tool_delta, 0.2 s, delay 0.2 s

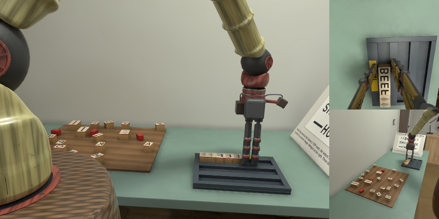R 251 346 815, -1 100 -1, -11 -1 -99, 44. Base. Camera 386, 0 25 97, 100 0 0

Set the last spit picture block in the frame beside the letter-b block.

R495498475500500502500 B500500500
